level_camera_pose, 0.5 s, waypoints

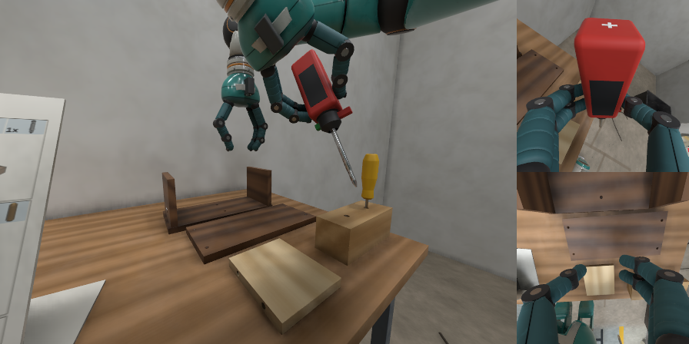R -38 -8 408, 1 100 0, 83 -1 56, 44, tips 0 -31 145, 12 30 146, -12 30 146. L 94 -71 275, 67 59 45, 73 -44 -52, 35, tips 0 27 145, 12 -26 146, -12 -25 146. Base. Camera 210, 0 14 99, 100 0 0
R490498352501600500583499556044t500500500i500500500m500500500 L523482319567559545573456448035t500500500i500500500m500500500 B500500500

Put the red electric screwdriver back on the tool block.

L544489333573548549556501417021t500464483i500530488m500530488
